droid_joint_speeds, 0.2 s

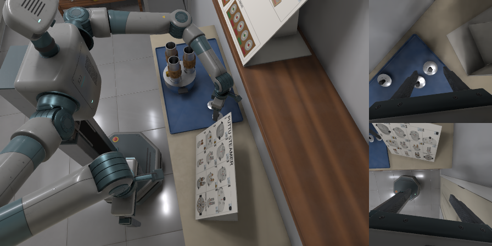R joints 12 120 4 121 -56 89 -152, 370 -476 474, 0 0 -100, 0 -100 0, 128. L joints 80 14 -102 72 -95 74 -145, 679 46 67, 0 0 -100, -43 -90 0, 84. Torso joints 847. Base. Camera 531 -618 1209, -3 47 -88, 100 -1 -4

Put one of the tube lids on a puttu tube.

[0.00, 0.00, 0.00, 0.00, 0.00, 0.00, 0.00, 0.00, -0.10, -0.03, -0.04, -0.09, -0.05, -0.08, -0.04, 0.65, 0.000, 0.000, 0.000, 0.00]
